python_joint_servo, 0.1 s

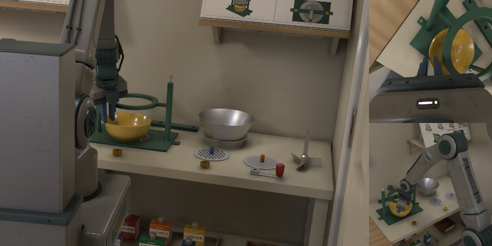R joints 7 27 9 118 -13 16 -27, 570 10 907, 33 2 -94, 60 -77 20, 14. Torso joints 512. Camera -1149 -338 1468, 95 7 -31, 9 -99 6
arm.servo_j([0.119, 0.474, 0.161, 2.066, -0.231, 0.275, -0.467])
arm.gripper.move(0.014)
torso.move(0.512)

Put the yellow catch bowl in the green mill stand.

arm.servo_j([0.066, 0.452, 0.107, 2.082, -0.205, 0.275, -0.373])
